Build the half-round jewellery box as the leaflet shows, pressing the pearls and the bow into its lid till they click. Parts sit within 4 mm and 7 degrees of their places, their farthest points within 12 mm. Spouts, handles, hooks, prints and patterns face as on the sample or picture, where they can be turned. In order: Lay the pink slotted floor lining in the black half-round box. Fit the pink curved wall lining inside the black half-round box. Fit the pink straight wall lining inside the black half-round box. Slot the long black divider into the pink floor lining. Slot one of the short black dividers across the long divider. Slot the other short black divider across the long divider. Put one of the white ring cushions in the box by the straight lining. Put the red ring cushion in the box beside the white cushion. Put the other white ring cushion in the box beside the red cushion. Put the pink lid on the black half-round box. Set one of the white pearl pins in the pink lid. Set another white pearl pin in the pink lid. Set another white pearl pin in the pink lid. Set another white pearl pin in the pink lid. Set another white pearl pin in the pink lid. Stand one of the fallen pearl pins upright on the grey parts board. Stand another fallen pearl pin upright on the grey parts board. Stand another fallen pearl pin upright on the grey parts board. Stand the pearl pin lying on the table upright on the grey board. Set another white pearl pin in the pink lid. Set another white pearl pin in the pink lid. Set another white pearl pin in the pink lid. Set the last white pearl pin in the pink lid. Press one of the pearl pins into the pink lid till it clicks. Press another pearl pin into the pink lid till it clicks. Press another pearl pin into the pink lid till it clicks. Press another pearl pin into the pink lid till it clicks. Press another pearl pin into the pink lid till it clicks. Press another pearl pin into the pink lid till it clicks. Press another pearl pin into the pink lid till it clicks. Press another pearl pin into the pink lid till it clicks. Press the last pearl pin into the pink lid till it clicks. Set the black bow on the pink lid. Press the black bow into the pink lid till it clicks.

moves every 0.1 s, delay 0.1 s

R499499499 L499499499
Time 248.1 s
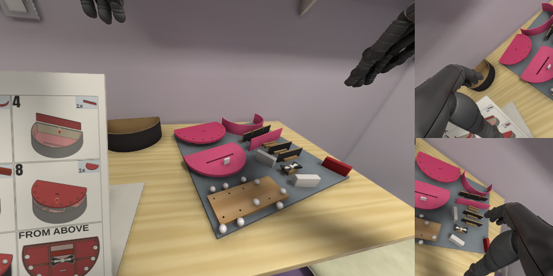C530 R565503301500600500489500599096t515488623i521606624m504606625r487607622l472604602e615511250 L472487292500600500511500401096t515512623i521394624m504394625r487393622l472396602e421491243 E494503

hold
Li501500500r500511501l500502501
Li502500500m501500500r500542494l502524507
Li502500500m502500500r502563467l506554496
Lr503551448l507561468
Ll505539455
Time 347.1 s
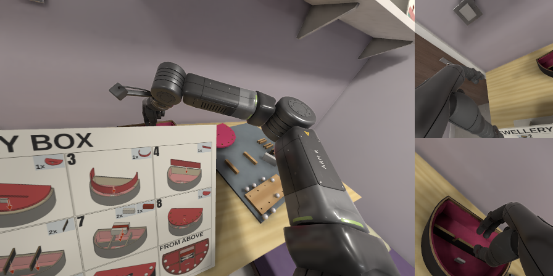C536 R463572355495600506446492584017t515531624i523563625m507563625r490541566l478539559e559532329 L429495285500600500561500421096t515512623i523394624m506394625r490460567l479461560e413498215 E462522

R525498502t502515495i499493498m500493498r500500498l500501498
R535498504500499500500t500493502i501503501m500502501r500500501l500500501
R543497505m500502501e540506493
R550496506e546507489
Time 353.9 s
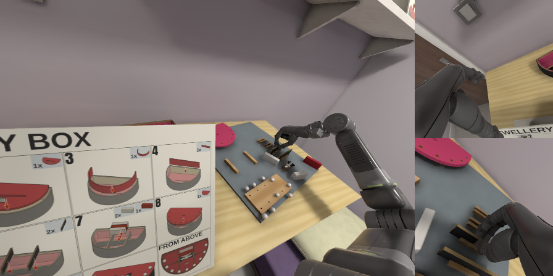C536 R600584375495600507442492581000t515539624i524554625m506554625r490541559l479540553e627565282 L429494285500600500561500421096t515512623i523394624m506394625r490460567l479461560e413499215 E462522

R499483499r500501498l500501498
R499479499
R498471498
R493465498500498499500r499501499l500501500
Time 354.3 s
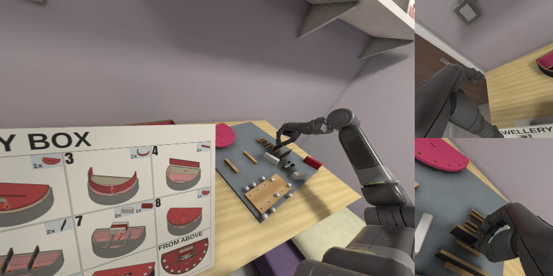C536 R600577374495600507442492581000t515539624i524554625m506554625r490542557l478541551e626563284 L429494285500600500561500421096t515512623i523394624m506394625r490460567l479461560e413499215 E462522

R477468496500493499500e492492517
R461478493500488500500
R449487491500484500500
R445493491500483500500
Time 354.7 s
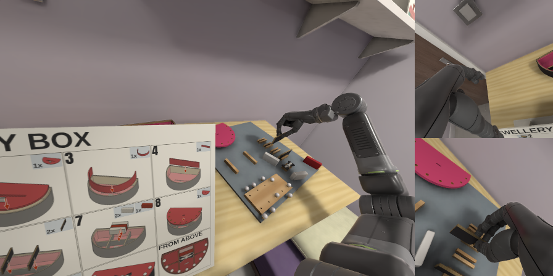C536 R592567373495600506435492576000t515539624i524554625m506554625r490543556l478542551e624561289 L429494285500600500561500421096t515512623i523394624m506394625r490460567l479461560e412499215 E462522

R445496491500483500500
R445497490500483500500
R444497490500483500500
R444497490500483501500
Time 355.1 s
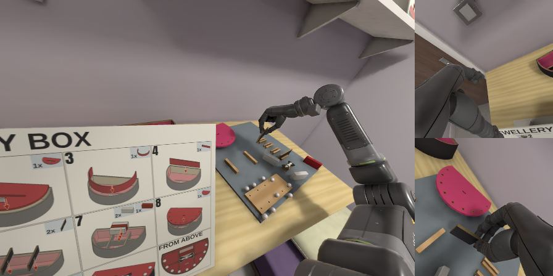C536 R569565369495600505419493558000t515539624i524554625m506554625r490543556l478542551e621557294 L429494284500600500561500421096t515512623i523394624m506394625r490460567l479461560e413498215 E462522

R444497491500483501500
R444497491500483501500
R444497490500482500500
R444497490500482500500
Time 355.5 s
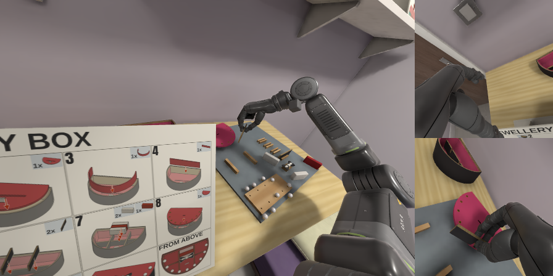C536 R547565366493600503408493537000t515539624i524554625m506553625r490543556l478542551e615551302 L429494284500600500561500421096t515512623i523394624m506394625r490460567l479461560e413498215 E462522

R446497491500483500500e475483524
R445498491500483501500e472481523 Le500498500
R445499490500483501500e469483524
R445501490500483500500e465487525
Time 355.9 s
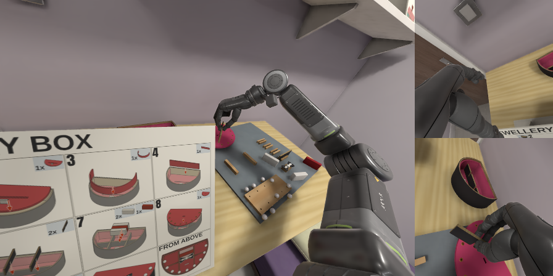C535 R524565363493600501401493513000t515539624i524554625m506553625r490543556l478542551e604546313 L429495285500600500561500421096t515512623i523394624m506394625r490460567l479461560e412499215 E462522

R444500491500483500500e460487524
R444500491501483501500e458487522
R445500491501483501500
R445501490500483500500
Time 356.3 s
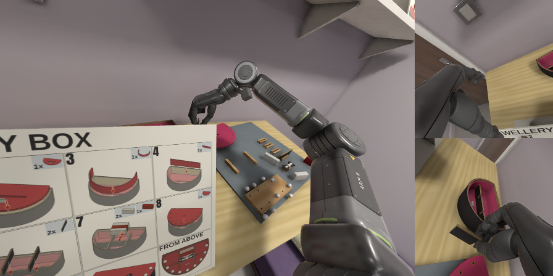C536 R501565358493600499401493489000t515539624i524554625m506553625r490543556l478542551e589539321 L429494285500600500561500421096t515512623i523394624m506394625r490460567l479461560e413498215 E462522

R444500490500483500500
R444500490500484500500
R446501491501484501500e443495509
R450501491501485501500
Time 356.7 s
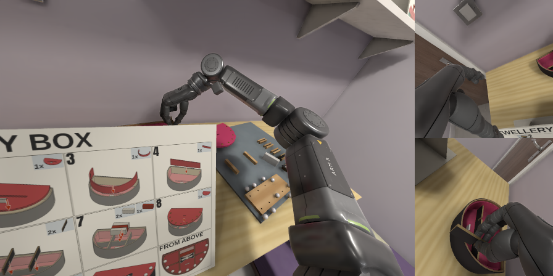C536 R479566355493600497407493465000t515539624i524554625m506553625r490543556l478542551e567537329 L429494284500600500561500421096t515512623i523394624m506394625r490460567l479461560e413498215 E462522

R459505492500487500500
R469510494500490500500t501518493i497490496
R483513497
R495512498
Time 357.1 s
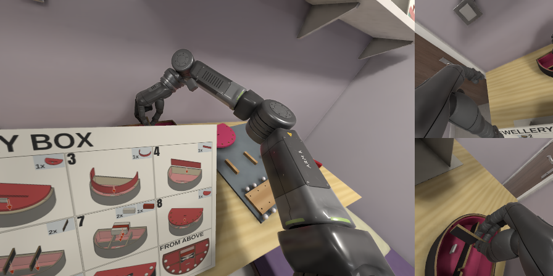C536 R460569352494600496415493447000t515539624i524553625m506553625r490543556l478542551e546537330 L429494284500600500561500421096t515512623i523394624m506394625r490460567l479461560e414498215 E462522

R501507499
hold
hold
hold
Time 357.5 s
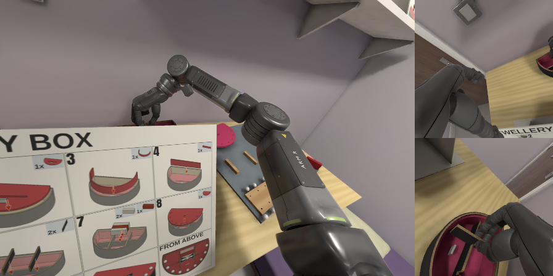C536 R460572352493600496415492447000t515539624i524553625m506553625r490543556l478542551e546539330 L430494284500600500561500421096t515512623i523394624m506394625r490460567l479461560e413498215 E462522

R495499497
R491500495
R489502494499499501500
R491505496
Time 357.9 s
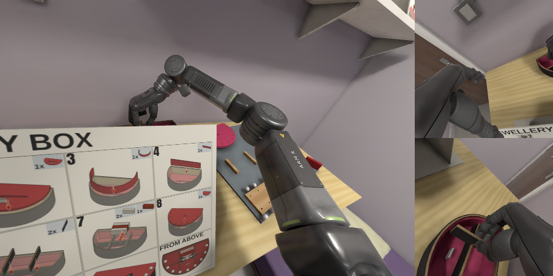C536 R457573351493600496415492447000t515539624i524553625m506553625r490543556l478542551e545539330 L429494284500600500561500421096t515512623i523394624m506394625r490460567l479461560e413498215 E462522

R494509497
R498511498e498503500
R500511498
R501509499
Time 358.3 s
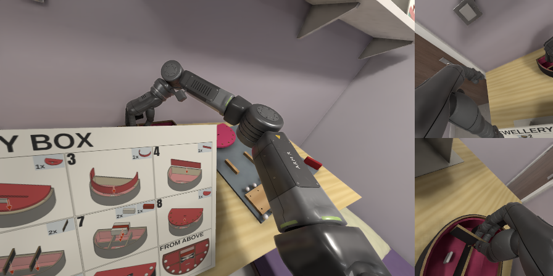C536 R455577350493600495416491447000t515539624i524553625m506553625r490543556l478542551e543541330 L429494284500600500561500421096t515512623i523394624m506394625r490460567l479461560e413498215 E462522

R500510499
R500509500
R500506499
hold
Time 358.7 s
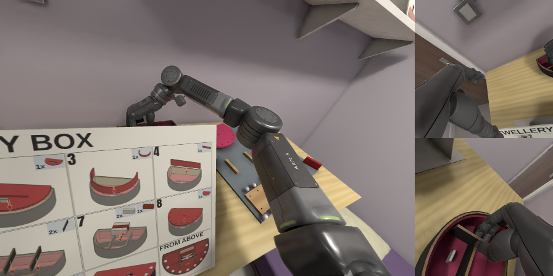C536 R455580350493600495416491447000t515539624i524553625m506553625r490543556l478542551e544542330 L429495285500600500561500421096t515512623i523394624m506394625r490460567l479461560e413498215 E462522

hold
R500499499t501509497i499495498m500495498
R500497499t501500500i500499500m500499500
R500496499501501498500t500499500i500501500m500501500
R500495499502501497500t500499500i500502500m500502500
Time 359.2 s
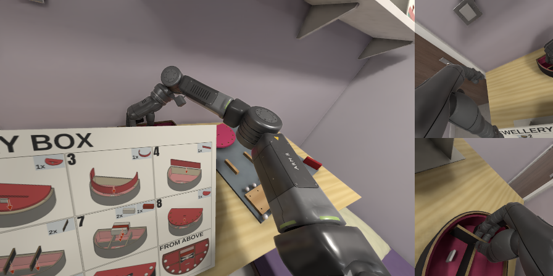C536 R455580350493600495416491447001t515538624i524554625m506554625r490543556l478542551e543542330 L429495285500600500561500421096t515512623i523394624m506394625r490460567l479461560e413498215 E462522

R500493498504501495500t500499500i500502500m500502500
R499492498505501493500t500498500i500503500m500503500
R499492498505502492500t500497500i500505500m500504500r500499501l500499501
R499493499505502492500m500504500r500497503l500500503
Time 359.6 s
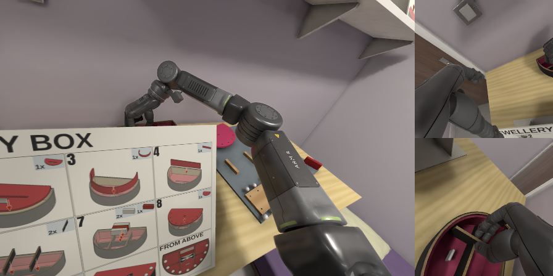C536 R455578350499600500415499448006t515536624i524556625m506556625r490543556l478542551e542539330 L429494284500600500561500421096t515512623i523394624m506394625r490460567l479461560e413498215 E462522

R499494499504502494500r500498506l500499504
R499495499503501496500l501498506
R500497499
Rr500500502l500499502
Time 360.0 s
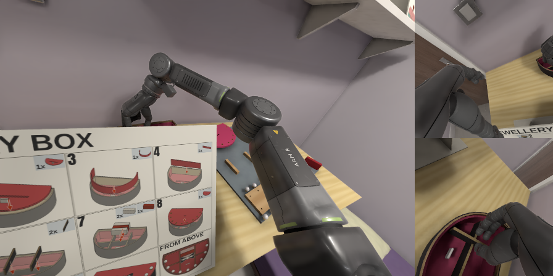C536 R455576351508600505414510450012t515533624i524560625m506560625r490540561l478541555e538535328 L429495284500600500561500421096t515512623i523394624m506394625r490460567l479461560e413498215 E462522

Rm501501500r500500502l500500502
hold
Rr500500502
Rr500500502
Rl501499501
R501499498500500499500
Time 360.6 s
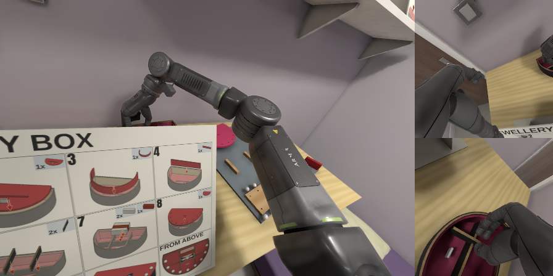C536 R455576351509599505414510450012t515533624i524560625m507561625r490540565l478540559e538535328 L429495284500600500561500421096t515512623i523394624m506394625r490460567l479461560e413498215 E462522

hold
R500499499
hold
hold
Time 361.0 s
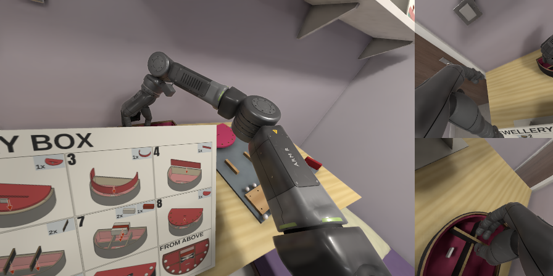C536 R455576351509599505414511450012t515533624i524560625m507561625r490540566l479539560e538535328 L429495284500600500561500421096t515512623i523394624m506394625r490460567l479461560e413498215 E462522

hold
Rt500504500i500495500m500495500
hold
Rt500504500i500495500m500494500
Rt500504500i500494500m500494500
Rt500504500i500495500m500494500
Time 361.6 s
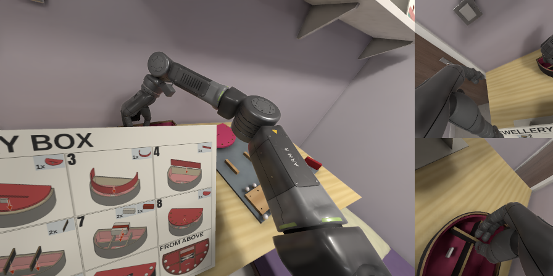C536 R455576351509599505414511450004t515537624i524556625m507556626r490540566l479539560e538535328 L429495284500600500561500421096t515512623i523394624m506394625r490460567l479461560e413498215 E462522

Rt500504500
Rt500504500
Rt501507498i499496499m499496498l500500499
R501501498t502516493i497491496m499492495r500500497l500500497
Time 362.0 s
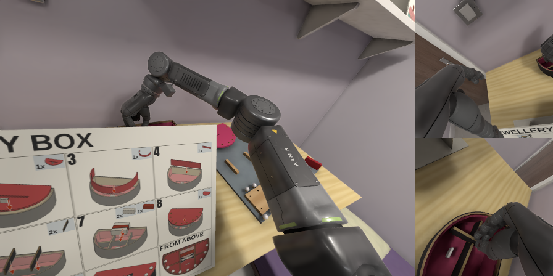C536 R455576351509599505414511450000t515540625i524551626m507551626r490540566l479539560e538535328 L429495284500600500561500421096t515512623i523394624m506394625r490460567l479461560e413498215 E462522

R501504498t502516493m499491495l501500497
R501507499500500501500t501508497i499496498m499496498r500500497l501501497
R500507499t500502500i500499500m499499500r500500497l501501497
R500509499e500502500
